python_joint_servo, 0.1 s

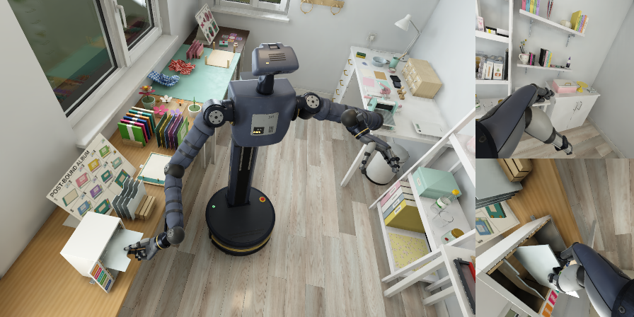R joints 18 38 -14 73 -17 -89 -94, 462 -646 167, 5 -100 8, -12 -9 -99, 0, tips 15 40 124, 23 54 125, 7 52 125, -10 43 55, -22 42 51. L joints 59 73 -30 141 37 -99 123, 493 330 551, 78 -23 -58, -41 -89 -20, 96, tips 15 12 123, 21 -106 124, 4 -106 125, -13 -107 122, -28 -104 102. Torso joints 771. Base. Camera 996 -380 1263, -65 20 -74, 21 97 8
right.servo_j([0.316, 0.671, -0.237, 1.267, -0.304, -1.552, -1.645])
right.gripper.move(0.000)
right.move_thumb(0.015, 0.040, 0.124)
right.move_index(0.023, 0.054, 0.125)
right.move_middle(0.007, 0.052, 0.125)
right.move_ring(-0.010, 0.043, 0.055)
right.move_little(-0.022, 0.042, 0.051)
left.servo_j([1.026, 1.273, -0.516, 2.469, 0.649, -1.721, 2.152])
left.gripper.move(0.096)
left.move_thumb(0.015, 0.012, 0.123)
left.move_index(0.021, -0.106, 0.124)
left.move_middle(0.004, -0.106, 0.125)
left.move_ring(-0.013, -0.107, 0.122)
left.move_little(-0.028, -0.104, 0.102)
torso.move(0.771)
base.move(0.000, 0.000, 0.000)

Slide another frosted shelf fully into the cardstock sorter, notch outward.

right.servo_j([0.285, 0.717, -0.207, 1.248, -0.269, -1.495, -1.652])
right.move_thumb(0.014, 0.052, 0.119)
right.move_index(0.022, 0.049, 0.123)
right.move_middle(0.006, 0.046, 0.122)
right.move_little(-0.021, 0.042, 0.051)
